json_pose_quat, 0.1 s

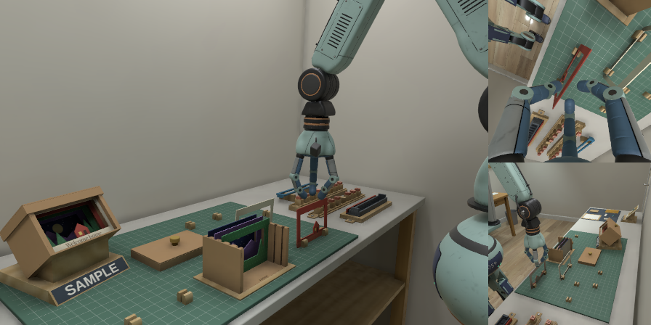R 359 8 127, 0 0 -100, 100 0 0, 29, tips 0 -23 146, 19 11 147, -19 11 146. Base. Camera -72 778 349, 63 -75 -17, -76 -65 2
{"arm": {"position": [0.359, 0.008, 0.127], "rotation": [0.000, 0.708, 0.706, 0.000], "gripper": 0.029, "thumb": [0.000, -0.023, 0.146], "index": [0.019, 0.011, 0.147], "middle": [-0.019, 0.011, 0.146]}, "base": [0.000, 0.000, 0.000]}

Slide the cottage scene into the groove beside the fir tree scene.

{"arm": {"position": [0.358, 0.008, 0.126], "rotation": [0.002, 0.708, 0.706, -0.001], "middle": [-0.020, 0.011, 0.147]}}
